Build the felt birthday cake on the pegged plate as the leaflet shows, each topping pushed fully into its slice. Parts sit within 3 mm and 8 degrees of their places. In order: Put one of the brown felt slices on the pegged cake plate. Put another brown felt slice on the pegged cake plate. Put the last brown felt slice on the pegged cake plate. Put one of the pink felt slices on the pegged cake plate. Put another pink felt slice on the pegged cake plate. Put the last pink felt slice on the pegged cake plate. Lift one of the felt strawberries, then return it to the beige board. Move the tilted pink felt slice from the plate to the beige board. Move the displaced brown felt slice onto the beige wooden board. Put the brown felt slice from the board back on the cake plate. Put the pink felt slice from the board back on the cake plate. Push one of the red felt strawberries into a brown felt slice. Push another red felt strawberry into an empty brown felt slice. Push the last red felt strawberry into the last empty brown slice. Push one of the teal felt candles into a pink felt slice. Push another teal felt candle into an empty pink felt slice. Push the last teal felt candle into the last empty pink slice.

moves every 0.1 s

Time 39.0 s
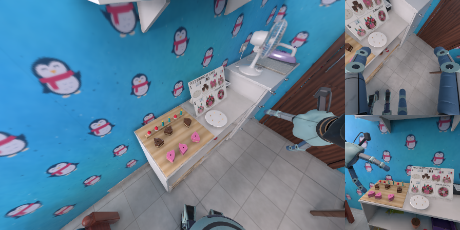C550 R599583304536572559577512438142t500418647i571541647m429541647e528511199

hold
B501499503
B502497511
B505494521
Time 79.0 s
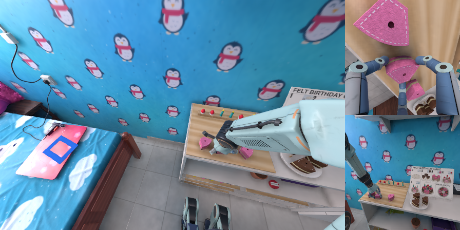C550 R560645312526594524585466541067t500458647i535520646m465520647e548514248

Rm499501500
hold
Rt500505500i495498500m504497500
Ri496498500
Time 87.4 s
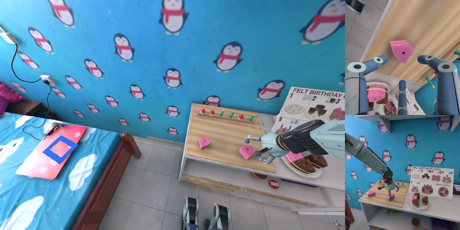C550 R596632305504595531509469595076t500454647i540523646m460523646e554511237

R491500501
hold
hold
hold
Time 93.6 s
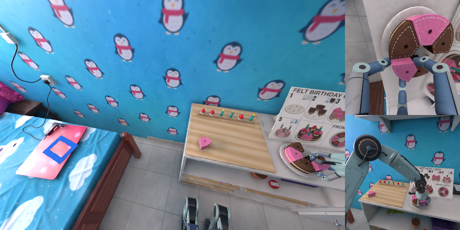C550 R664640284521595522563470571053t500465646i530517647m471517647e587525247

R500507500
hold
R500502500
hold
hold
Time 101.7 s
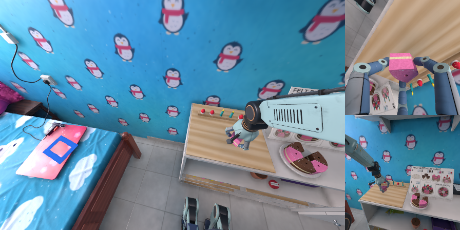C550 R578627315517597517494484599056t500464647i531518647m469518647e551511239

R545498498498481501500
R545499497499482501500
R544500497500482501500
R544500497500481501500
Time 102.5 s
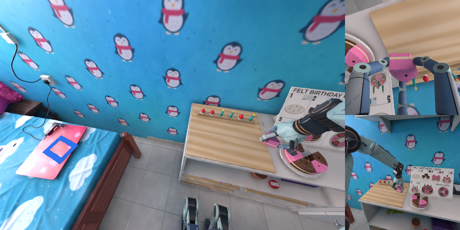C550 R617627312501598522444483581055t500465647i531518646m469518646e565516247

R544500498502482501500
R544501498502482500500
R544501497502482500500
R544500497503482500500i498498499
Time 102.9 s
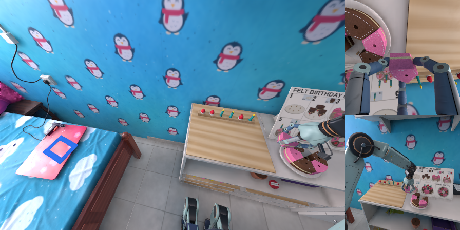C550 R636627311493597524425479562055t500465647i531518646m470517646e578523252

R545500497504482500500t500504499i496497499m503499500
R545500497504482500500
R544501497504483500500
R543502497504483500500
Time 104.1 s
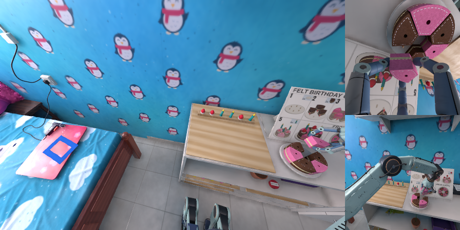C550 R670629308479594529405473518053t500466646i530517646m470517646e608546255

hold
hold
R500506500500501499500
R500512499500502499500
R500514500
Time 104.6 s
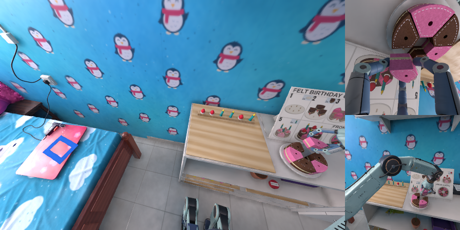C550 R670632308480594529405474520053t500466646i530517646m470517646e608546255

R500514500
R499512498
R497510497
R498509497
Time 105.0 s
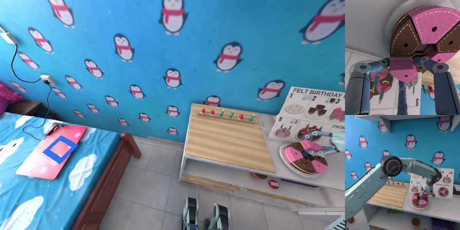C550 R670638308480594529405474520052t500466646i530517646m470517646e608547255

R499508498
R499508499
R499508500
R500508500
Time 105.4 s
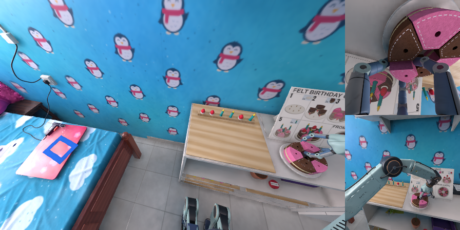C550 R669641307480594529405474520052t500466646i530517646m470517646e609548255

R500507500
R500505500
hold
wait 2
Ri497499499m502498499
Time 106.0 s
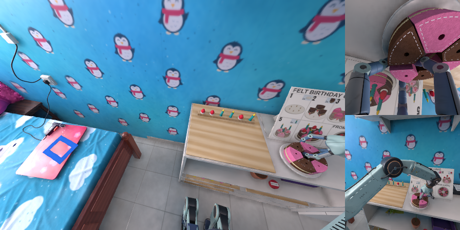C550 R669643307480594529405474520052t500466646i530517646m470517646e609549256

hold
hold
R500504500i498498500
R500508500t500502500
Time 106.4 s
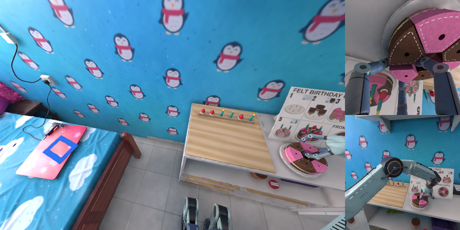C550 R669643307480594529405474520052t500466646i529517646m470516646e609549256

R500506500t500501500i499499500m501500500
R500502500t500499500i501501500m499501500
Rt500496500i503502500m497502500
Rt500494500i504503500m495503500
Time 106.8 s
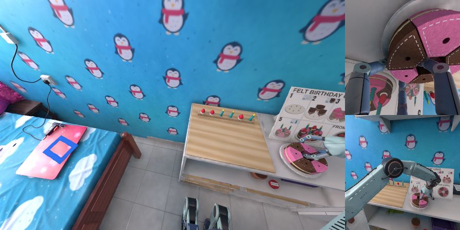C550 R669645307480594529405474520055t500465646i531518646m469517646e610550256

Rt500493500i506503500m494504500
Ri504502500
hold
hold
hold
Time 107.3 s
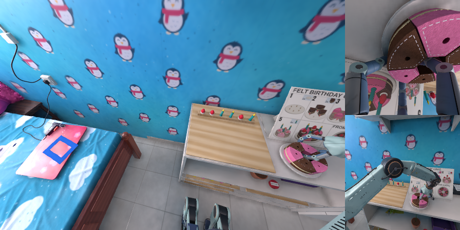C550 R669645307480594529405474520067t500458646i536521646m464520646e610550256

R500488500
R499476501t500506500i495497500m505498500
R493466504501501500500t500512500i490494500m510495500
R484464508502502500500t500512500i490494500
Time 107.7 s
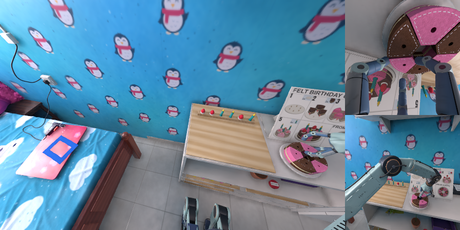C550 R668636308481594530406474520058t500463647i532518646m468519646e607545255

R470476514503503499500t500501500i494497500m506496501
R457491520504504499500t500506498i494496498m506496498
R452499522504505499500t500521492i478487489m522487489
R453500522504505499500t500531486i467481479m533481479
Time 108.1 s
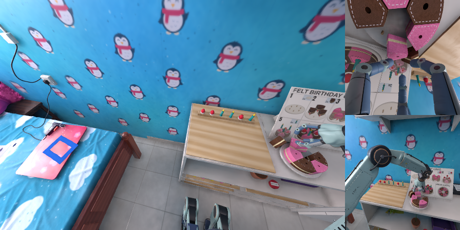C550 R655630315484592535406475524042t500469646i524514645m476514645e593533255

R454500522505505499500t500499502i504502503m497502503
R453500522505505499500
R453500522505505499500
R454500523505505499500
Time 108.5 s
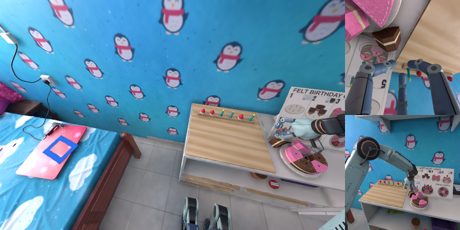C550 R632630326490590543408475530033t500474646i521511646m479512646e580525255

R456500525505504500500
R458501529505504500500
R464502535505505500500
R470503540505505500500
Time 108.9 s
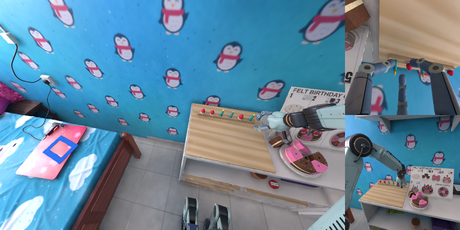C550 R616630337494587549410474534038t500473646i523513647m477513646e571523257

R478504544505504500500
R484504545505503499500
R489504536504503499500
R493503525503502500500
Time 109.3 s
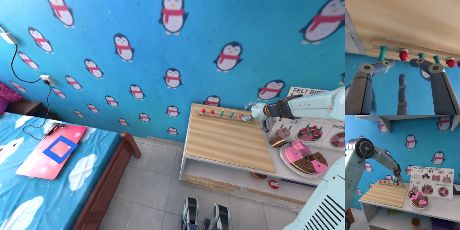C550 R606632358498583555412473538038t500473646i523513647m477513646e570527264

R497501513
hold
hold
hold
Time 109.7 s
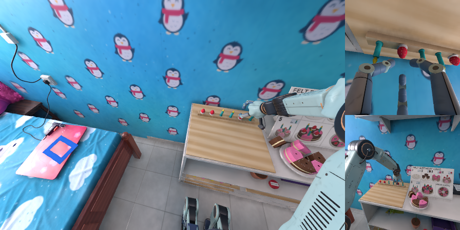C550 R606632361498582557412472538038t500473646i523513647m477513646e570528266

hold
R501510499501500500500
R501519499
R501520499
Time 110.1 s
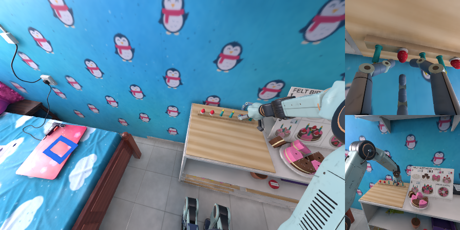C550 R606636361498582557412471538038t500473646i523513647m477513646e571530267

R501516500t500504500i497499500m503498500
R500513500t500503500i496498499m504498499
R500510500t500503500i497499500m503498500
R500506500t500502499i496498499m503498499
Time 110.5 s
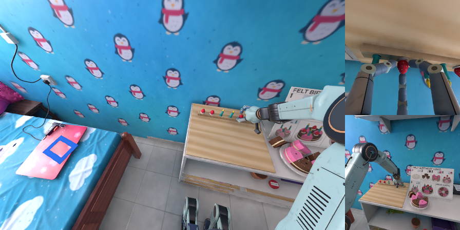C550 R606642361498582557412471538031t500476646i520512646m480512646e573533270

Rt500499500i501500500m499500500
Rt500503499i496498499m503498499
Rt500503501i497498501m503499501
Rt500507501m505497501
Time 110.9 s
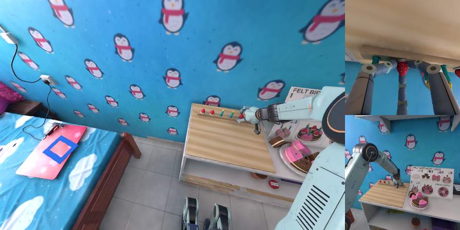C550 R606643361498582557412471538026t500478646i518510646m482510646e573533270

Rt500501500i497498499m503499499
Rt500501498i496498497m504498497
Rm502499498
R500500500t500501499i498499499m501499499
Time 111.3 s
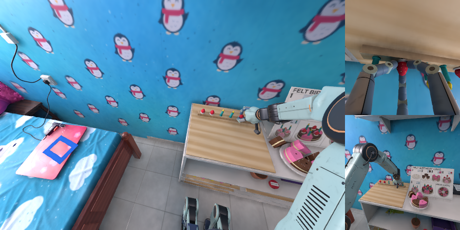C550 R606643361498582557412471538024t500479646i517510646m483510645e573533270

Rm501500500
Ri499500500
Ri498499499m502499499
R500498500t500502500
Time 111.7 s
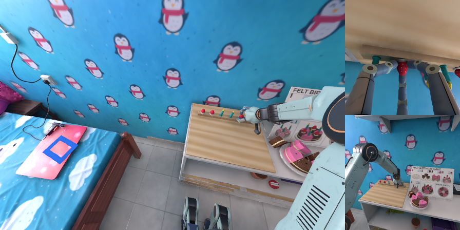C550 R606643361498582557412471538025t500479646i517510646m483510646e573533270

R500488500
R500476499
R502464496500501500500i498498499
R506458491499503500500m502499500
